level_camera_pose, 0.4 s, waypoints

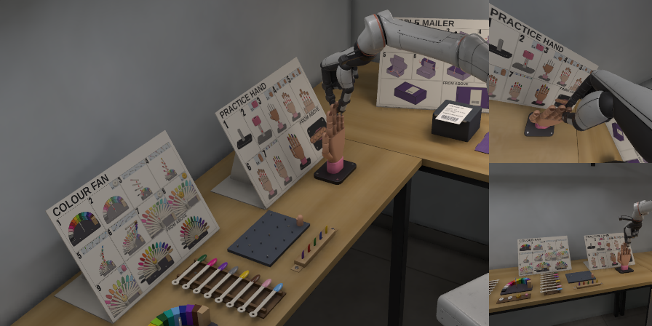R 204 980 1936, -2 100 2, -57 -3 82, 2, tips 21 50 177, 23 82 179, 9 64 89, -14 60 79, -31 60 72. Base. Camera 1200, -3 51 86, 100 6 0
R551745734498600502443497582002t500500500i500500500m500500500r500500500l500500500 B500500500

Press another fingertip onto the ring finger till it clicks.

R551747734498600502443497582000t503517495i502484495l501499501
